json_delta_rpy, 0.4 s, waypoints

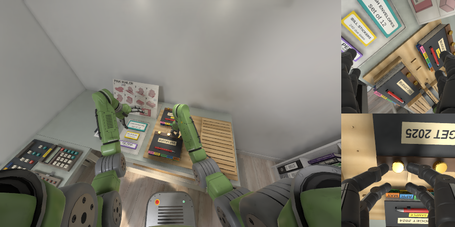R 513 -64 121, 2 -1 -100, 20 98 0, 27, tips 18 -22 147, 18 21 147, -18 20 146, -18 -20 146. L 570 241 235, 24 -28 -93, 59 -72 37, 126, tips 18 74 147, 18 -74 147, -18 -74 147, -18 74 147. Base. Camera 111 0 840, 63 -1 -77, -1 -100 0

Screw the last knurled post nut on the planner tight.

{"right": {"position": {"x": -4.5, "y": 15.8, "z": 0.6}, "rotation": {"roll": 0.0, "pitch": -1.4, "yaw": 53.5}, "thumb": {"thumb_x": 0.0, "thumb_y": -0.2, "thumb_z": 0.0}, "index": {"index_x": 0.0, "index_y": 0.3, "index_z": -0.1}, "middle": {"middle_x": 0.0, "middle_y": 1.0, "middle_z": 0.3}, "ring": {"ring_x": 0.0, "ring_y": -1.1, "ring_z": 0.3}}, "left": {"position": {"x": 0.3, "y": -0.1, "z": 0.5}, "rotation": {"roll": 0.0, "pitch": 0.2, "yaw": 0.7}}, "base": {"forward": -0.1, "left": 0.0, "turn_left": 0.0}}
